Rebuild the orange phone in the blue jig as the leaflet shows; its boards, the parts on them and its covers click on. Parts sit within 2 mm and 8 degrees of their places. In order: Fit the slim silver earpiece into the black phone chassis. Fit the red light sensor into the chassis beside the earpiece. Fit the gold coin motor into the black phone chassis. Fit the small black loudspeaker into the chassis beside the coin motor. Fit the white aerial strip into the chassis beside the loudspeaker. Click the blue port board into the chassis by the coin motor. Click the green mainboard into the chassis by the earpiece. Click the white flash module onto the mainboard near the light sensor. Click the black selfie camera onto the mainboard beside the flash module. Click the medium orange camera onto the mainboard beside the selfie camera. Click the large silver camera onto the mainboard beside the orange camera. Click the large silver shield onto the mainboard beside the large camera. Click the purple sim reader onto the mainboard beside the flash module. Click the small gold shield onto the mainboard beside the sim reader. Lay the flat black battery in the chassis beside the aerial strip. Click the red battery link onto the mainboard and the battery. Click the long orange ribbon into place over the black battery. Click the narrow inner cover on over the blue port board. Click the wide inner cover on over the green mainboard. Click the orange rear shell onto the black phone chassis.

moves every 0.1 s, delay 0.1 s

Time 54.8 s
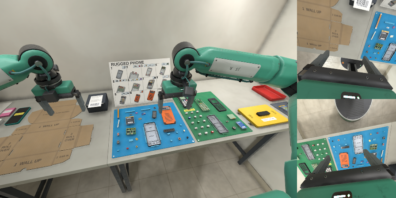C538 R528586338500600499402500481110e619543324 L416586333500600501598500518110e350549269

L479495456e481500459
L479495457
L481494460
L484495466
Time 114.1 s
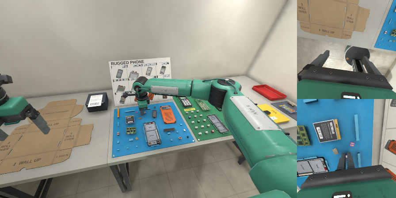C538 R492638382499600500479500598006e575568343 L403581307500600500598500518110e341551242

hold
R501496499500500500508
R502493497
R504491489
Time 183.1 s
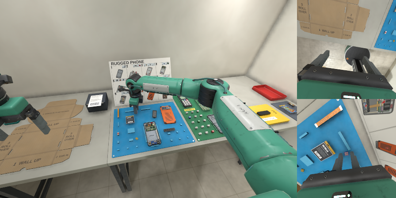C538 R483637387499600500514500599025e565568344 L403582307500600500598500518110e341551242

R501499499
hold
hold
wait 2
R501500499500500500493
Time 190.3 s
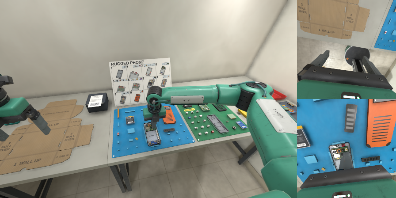C538 R509636356501600499598500519000e598568337 L403582307500600500598500518110e340551242

R502501498
R502502498
R502504499
R501506499
R501509499
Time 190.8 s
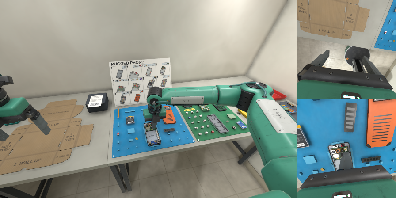C538 R509637356500600500598500519000e599568337 L403582307500600500598500518110e340551242

R501510499500500500500
hold
hold
hold
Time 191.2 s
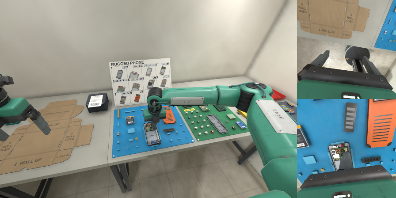C538 R509638357500600500598500519000e599569337 L403582307500600500598500518110e340551243

R501507499
R501503499e498499501
R501497499e499494501
R501491499500500500523e502493500
R501486498e500496500
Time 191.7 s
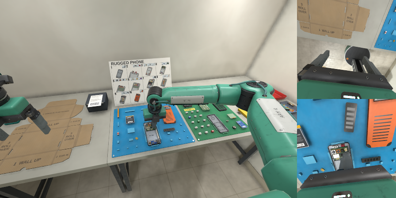C538 R509637356500600500598500519000e599567337 L403582307500600500598500518110e340551243

R500487497500499500500e501497500
R495492494500495500500e496496502
R489496490500490500500
R479499482500483500500
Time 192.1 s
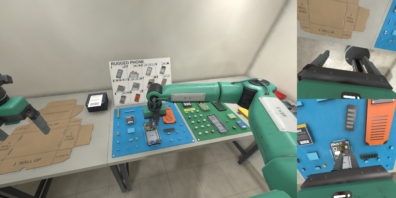C538 R508632354500600500597500524023e597564337 L403582307500600500598500518110e340551242

R472500476500476501500
R467501471500472501500
R466503470501471500500
R472505476501476500500
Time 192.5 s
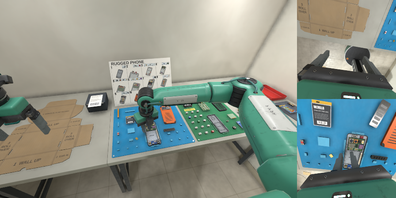C538 R497633346500600499585501553023e589565340 L403582307500600500598500518110e340551242

R481507483500483500500
R491507490499491501500
R497505496
R500502499500499500500
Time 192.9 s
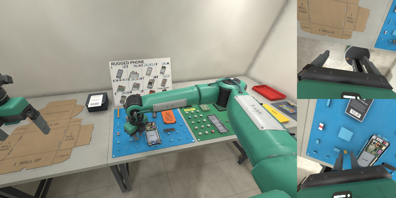C538 R487636338500600500567501574023e579568342 L403582307500600500598500518110e341551242

hold
R501500499
hold
hold
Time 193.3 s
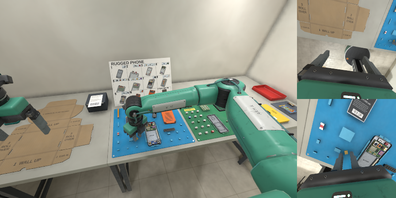C538 R487636338500600500567500574023e579568342 L403582307500600500598500518110e341551242

hold
hold
R501500500500501500493
R501502500
R500504500
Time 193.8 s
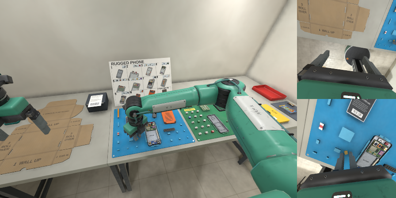C538 R487637338500600500568500574016e579568342 L403582307500600500598500518110e341551242

R500504500
R501503499
R501502499
R501501499
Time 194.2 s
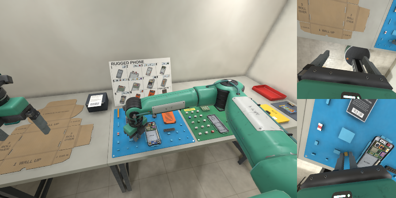C538 R487639338500600500568500574016e578569342 L403582307500600500598500518110e341551242

hold
R501499499500500501493
hold
hold
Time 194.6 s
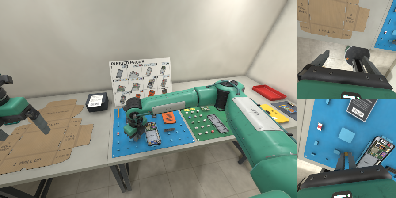C538 R487639338499600500568501574010e579569342 L403582307500600500598500518110e341551242

hold
hold
R501500499500500500497
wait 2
R501497500
R503494501501501500500
R507491505501506500500
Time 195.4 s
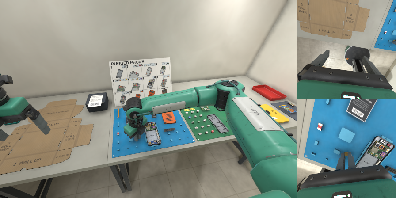C538 R487638338499600500568501574010e579569342 L403582307500600500598500518110e341551242

R513490510500512500500
R522491518499520500500e521494496
R529494524500526500500e527495494
R531497526500529500500e526499493
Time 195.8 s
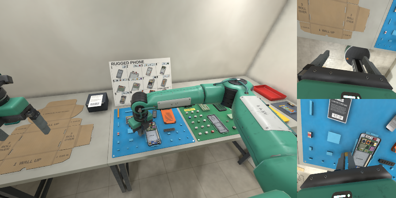C538 R494635344500600500583500556010e584567341 L403582307500600500598500518110e341551242

R529499524500528500500e523500493
R522502518500521500500
R515504512500514500500
R508504506500507500500
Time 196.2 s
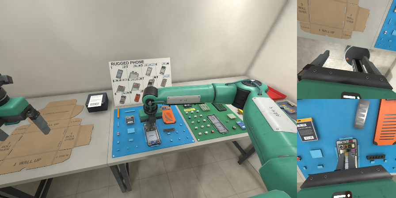C538 R505636354500600500598500521010e596567338 L403582307500600500598500518110e340551242

R503502502
hold
hold
hold
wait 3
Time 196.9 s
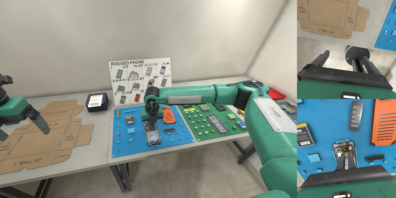C538 R506636355500600500598500519010e596567338 L403582307500600500598500518110e340551242

hold
R500500499
R500501499
R501502499
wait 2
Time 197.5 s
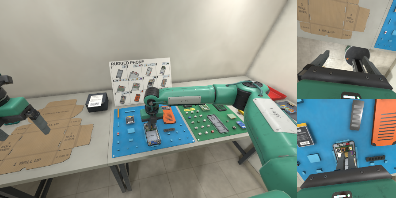C538 R506637355500600500598500519010e596568338 L403582307500600500598500518110e340551242

hold
hold
R501499499500500500505
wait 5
R501497499
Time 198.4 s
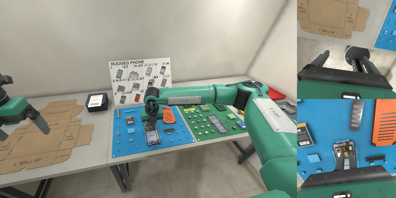C538 R506637355500600500598500519015e596568338 L403582307500600500598500518110e340551242

hold
R501497500500500500506
hold
R500499499
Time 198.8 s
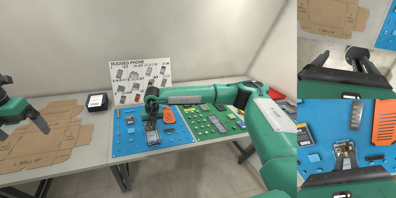C538 R506636355500600499598500519021e596567338 L403582307500600500598500518110e340551242

hold
hold
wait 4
R501499499501500500479
hold
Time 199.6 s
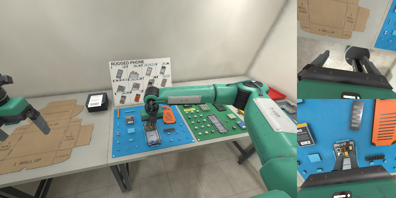C538 R506636355500600500598500519021e596567338 L403582307500600500598500518110e340551242

hold
hold
R501500500
R501500501
R501502501
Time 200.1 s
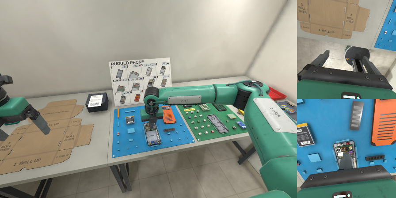C538 R506636355500600500598500519000e596567338 L403582307500600500598500518110e340551242

R501504500
R501506499
R501509499
R501510499
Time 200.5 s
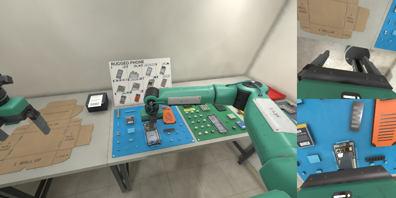C538 R506637356500600501598500519000e596568338 L403582307500600500598500518110e340551243

R501510499
hold
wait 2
R501507499
R501504499
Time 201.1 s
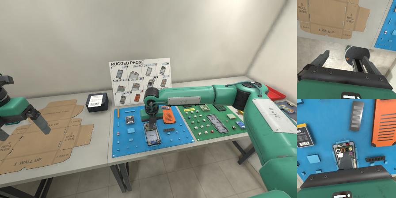C538 R505638356500600501598500519000e596568338 L403582307500600500598500518110e340551243

R501498499
R501492499500500500540
R501487499500500500540
R500486499500500500540
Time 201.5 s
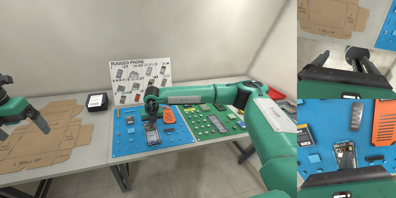C538 R506635355500600500598500519011e596567337 L403582307500600500598500518110e340551242

R496491500500500500540
R490496504500500500522
R480499509
R470499512
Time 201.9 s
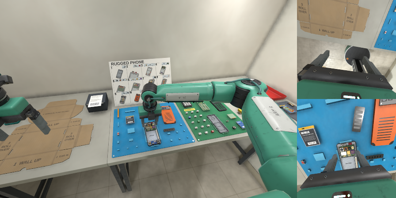C538 R502632357500600500598500519062e593566339 L403582307500600500598500518110e340551242

R462499515
R458499517
R458499517e454501507
R463500515e460501504
